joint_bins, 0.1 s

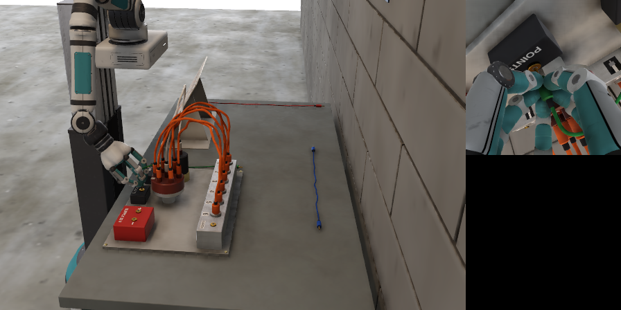R joints 91 62 102 70 43 -154, 208 -482 67, 64 0 -77, 77 -2 64, 13, tips 0 -15 144, 12 -3 145, 10 11 143, -8 11 143, -10 -2 146. Torso joints 867. Base. Camera 636 -1882 832, -9 90 -42, 100 10 0

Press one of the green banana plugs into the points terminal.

128 129 127 128 128 128 15 128 128 128 128 128 128 128 128 128 128 128 129 128 128 128 128 128 128 128
